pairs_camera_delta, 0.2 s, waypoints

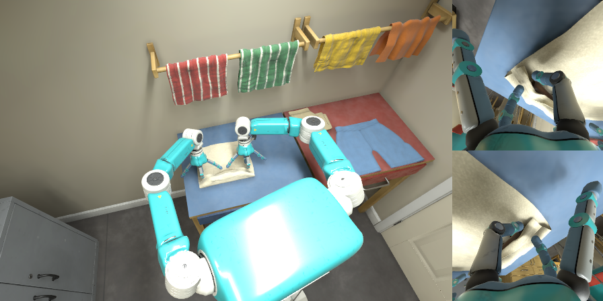R 101 66 1188, 13 81 58, 18 55 -81, 23, tips 0 -18 123, 93 0 111, 0 18 123, -94 0 110. L -116 112 1172, 13 80 58, -18 -56 81, 23, tips 0 18 123, 96 0 109, 0 -18 123, -94 0 111. Base. Camera 1868, -5 -56 -83

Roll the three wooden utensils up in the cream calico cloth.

R: position x=+0 y=+0 z=+1 rotation rx=+0.3 ry=-0.1 rz=+0.1 grip=-1 thumb thumb_x=+0 thumb_y=+1 thumb_z=+0 index index_x=+3 index_y=+0 index_z=-3 middle middle_x=+0 middle_y=+0 middle_z=+1 ring ring_x=-2 ring_y=+0 ring_z=-2 | L: position x=+0 y=-1 z=+1 rotation rx=+0.1 ry=-0.2 rz=+0.2 thumb thumb_x=+0 thumb_y=-1 thumb_z=+0 index index_x=+0 index_y=+0 index_z=+0 middle middle_x=+0 middle_y=-1 middle_z=+0 ring ring_x=-2 ring_y=+0 ring_z=-2 | base forward=+0 left=+0 turn_left=+0.0
